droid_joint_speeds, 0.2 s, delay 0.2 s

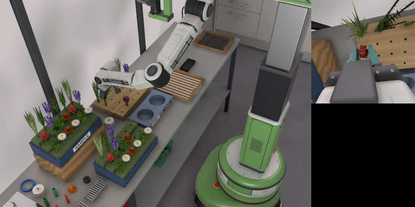R joints -88 59 102 80 -60 -54 0, 765 287 880, 35 1 -94, 1 -100 0, 32. Torso joints 592. Base. Camera -285 1319 2192, 40 -59 -70, -85 -52 -5

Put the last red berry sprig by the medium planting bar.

[-0.63, 0.10, 0.10, 0.54, 0.22, -0.16, -0.58, 0.69, 0.003, 0.000, 0.000, 0.00]
